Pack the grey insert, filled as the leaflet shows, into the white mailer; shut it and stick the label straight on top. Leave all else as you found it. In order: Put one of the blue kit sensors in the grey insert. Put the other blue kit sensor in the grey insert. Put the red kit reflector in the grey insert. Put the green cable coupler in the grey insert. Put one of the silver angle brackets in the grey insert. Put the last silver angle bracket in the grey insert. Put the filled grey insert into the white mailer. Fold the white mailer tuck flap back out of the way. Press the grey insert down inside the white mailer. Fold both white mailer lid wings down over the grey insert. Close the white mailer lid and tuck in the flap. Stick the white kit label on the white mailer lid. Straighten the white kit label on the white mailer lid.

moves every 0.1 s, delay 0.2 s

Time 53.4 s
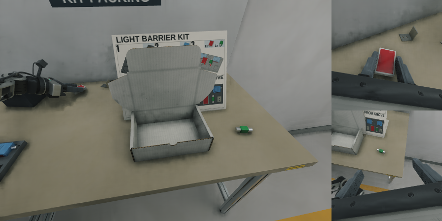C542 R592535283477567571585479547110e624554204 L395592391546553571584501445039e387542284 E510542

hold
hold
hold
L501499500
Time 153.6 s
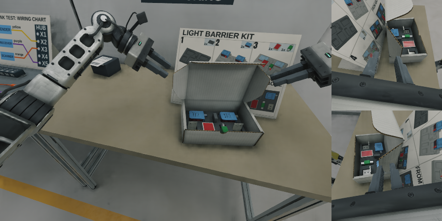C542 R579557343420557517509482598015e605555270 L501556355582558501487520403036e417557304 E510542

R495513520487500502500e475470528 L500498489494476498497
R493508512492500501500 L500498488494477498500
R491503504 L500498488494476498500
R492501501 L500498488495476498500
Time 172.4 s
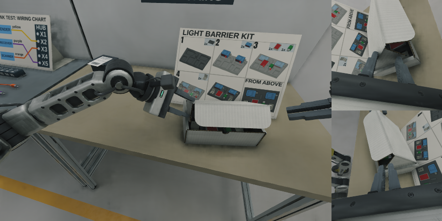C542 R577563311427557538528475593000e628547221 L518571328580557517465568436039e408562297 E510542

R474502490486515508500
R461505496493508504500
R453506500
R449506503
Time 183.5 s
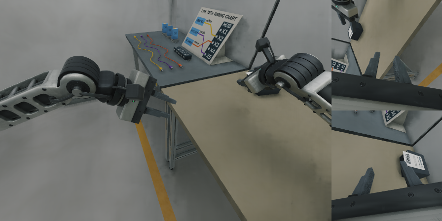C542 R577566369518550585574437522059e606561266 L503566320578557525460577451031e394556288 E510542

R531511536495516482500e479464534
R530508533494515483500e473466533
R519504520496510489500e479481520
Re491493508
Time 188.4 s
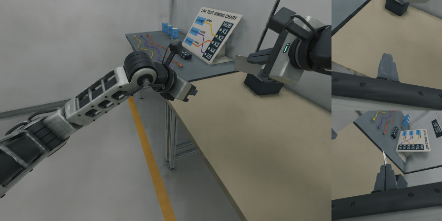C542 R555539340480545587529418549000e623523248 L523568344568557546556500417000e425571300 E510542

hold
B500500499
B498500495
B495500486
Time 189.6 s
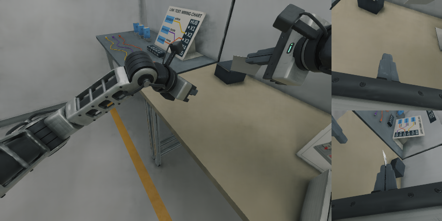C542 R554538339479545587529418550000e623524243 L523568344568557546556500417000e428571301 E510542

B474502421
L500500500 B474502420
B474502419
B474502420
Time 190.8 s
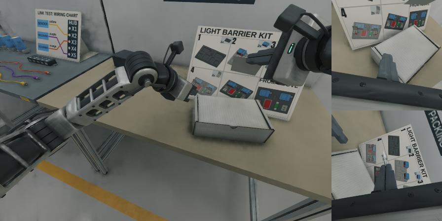C542 R554538339478545587529418549000e623524245 L523568344568557546556500417000e427571301 E510542

B495500486
R499500501 L498500501
hold
R499500501
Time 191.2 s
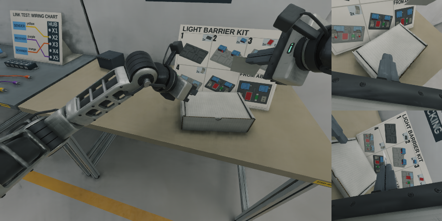C542 R554538339478545587529418549000e623524248 L523568344568558546556500417000e425571300 E510542

hold
hold
hold
R493512503500491500500 L496500504500499500500
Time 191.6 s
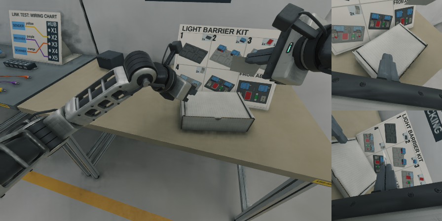C542 R554538339479545587529418549000e623523248 L523568344568557546556500417000e425571300 E510542

R485525507500482500500 L493500506500498500500
R482531508500479500500 L494501505500498500500
R482530507500479500500
R482530506500478500500
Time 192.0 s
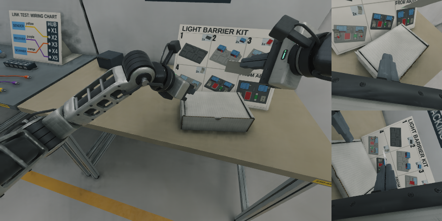C542 R550545341465545582520418554000e623527248 L521568346567557547558500418000e424571300 E510542

R484527506500480500500
R491516504500488500500
R497505501
L500499500
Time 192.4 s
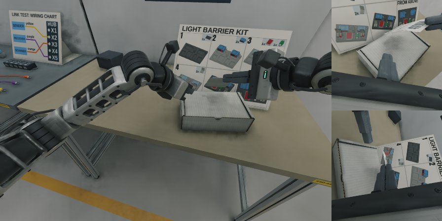C542 R542557343442545568504418558000e622530252 L521568346567557548558500419000e424571300 E510542

hold
R500501500
R501508501
R502515501500499500500e500501500
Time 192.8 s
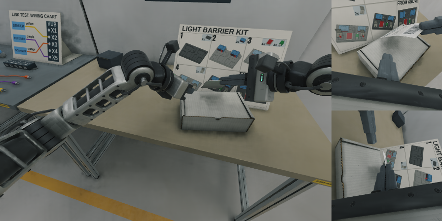C542 R542557343441545567503418557000e622530252 L521568346567557548558500419000e424571300 E510542

R502515501e501502499
R500510500 L501501501
R500510496 L505503509500507500500
R499510492 L509506517500515500500
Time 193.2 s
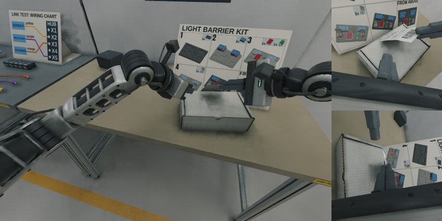C542 R543562344441545567502418557000e622531252 L521568346567557548558500419000e424571300 E510542

R500512490 L515508523500519500500
R499515488 L521509523500521500500
R500518489 L527509518500521499500
R500519491 L531509513500519499500
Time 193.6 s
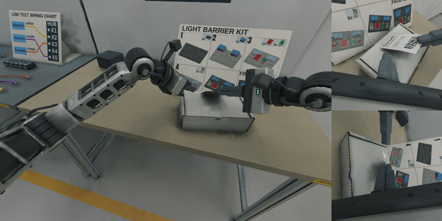C542 R543567340441545567502418557000e623533250 L526571353575558532539500408000e429567303 E510542

R500518494 L533511506501512500500
R499516496 L533512501501505500500
R499511498 L526513498
R500506499 L517513499
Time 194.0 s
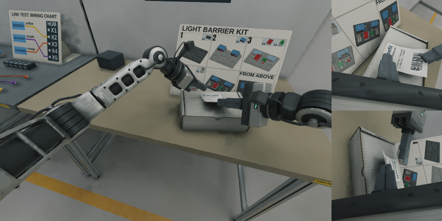C542 R543575337441545567502418557000e623537248 L539575358581557514517500401000e443565306 E510542

R500503500 L508512500
L502510500
hold
L499505500
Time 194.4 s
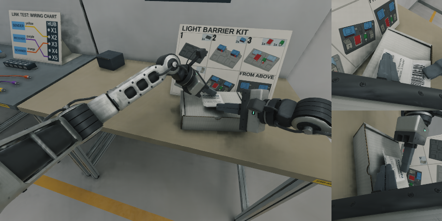C542 R543578336441545567502418558000e623538248 L546580358581557514517500401000e447566306 E510542

hold
hold
R500500500500500500514
hold
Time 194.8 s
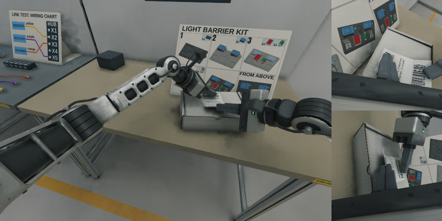C542 R543578337441545567502418557000e623538248 L546580358582556514517500401000e447566306 E510542

hold
hold
R500500500
R501500497
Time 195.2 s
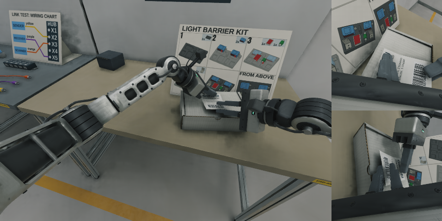C542 R543578337441545567502418557014e623538248 L546580358582556514517500401000e447566306 E510542

R503499493
R505499489
R507498487
R508496484
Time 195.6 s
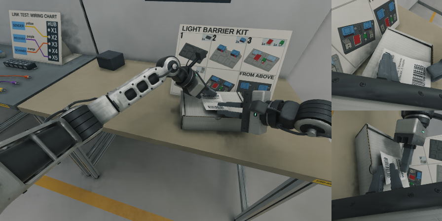C542 R544577334441545567502418557014e624538245 L546580358582556514517500401000e447566306 E510542

R510493483500501500514 L499504499
R521489488496505502500 L499499495
R533487494492509504528e506487475 L499494489
R538486496490511505500 L499493479
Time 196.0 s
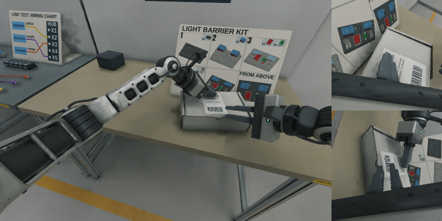C542 R549574327443546568505419559028e627536236 L545580357581557514517500401000e446566306 E510542

R539485496490512505514 L499499472
R539485496490512505500 L499506480
R539485496490512506514 L500508493
R539486496490513506500 L500501496
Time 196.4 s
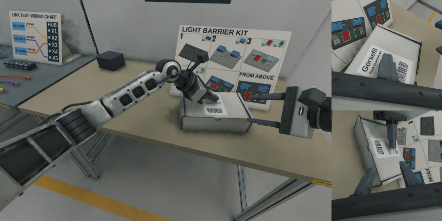C542 R566568325451552570522430568056e629533225 L545580348581557514517500401000e442569304 E510542

R536486497491512505500 L500493491
R522491498495507503500 L499493480
R508497499 L499499473
L499507480
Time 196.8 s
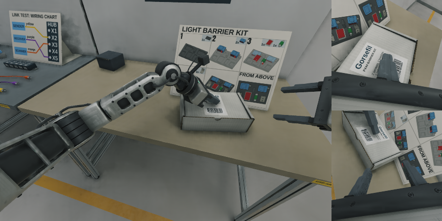C542 R580563324458557570538440571070e629533218 L545579343581557514517500401000e440570304 E510542

L500509493
L500508499
hold
hold
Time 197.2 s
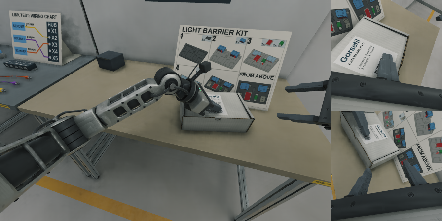C542 R580563324458557571538440571070e629533217 L545581338581557514517500401000e438572302 E510542

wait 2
L495486501499499501510e499497503
L487471501499498501527
L473467501500496500500
L460475500500493500521
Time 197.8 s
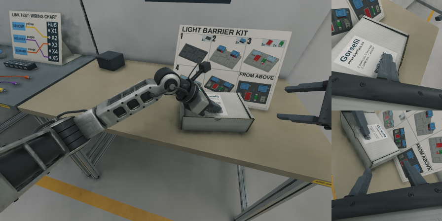C542 R580563324458557570538440571070e629533217 L543577338581557514518500402021e437570303 E510542

L454480500500492500500
L454481500500493500522
L453481500500493500500
L456482500500493500500
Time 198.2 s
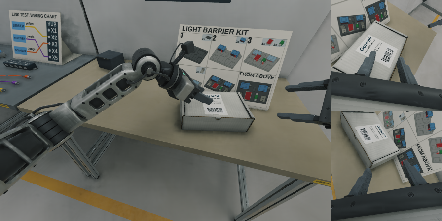C542 R580562324458557570538440571070e629533217 L526566338579557522527500404062e422567301 E510542

L473489500
L491496500
hold
L500501500500499500500
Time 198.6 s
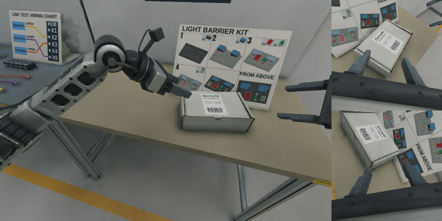C542 R580562324458557571538440571070e629533218 L512560338577557529535500406070e412565298 E510542

hold
hold
hold
hold
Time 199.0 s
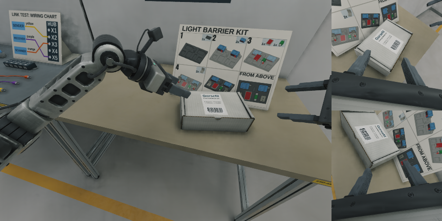C542 R580562324458557571538440571070e629533218 L512560338577557529535500406070e412565298 E510542

hold
hold
hold
hold
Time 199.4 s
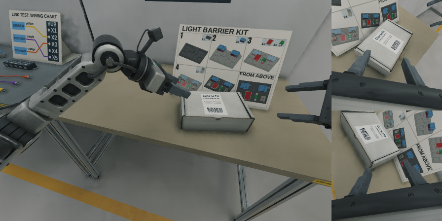C542 R580562324458557571538440571070e629533218 L512560338577557529535500406070e412565298 E510542

hold
hold
hold
hold
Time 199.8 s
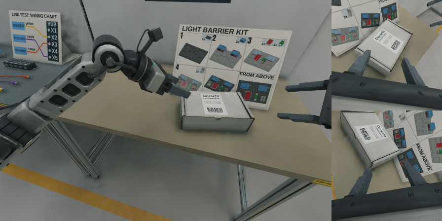C542 R580562324458557571538440571070e629533218 L512560338577557529535500406070e412565298 E510542

done
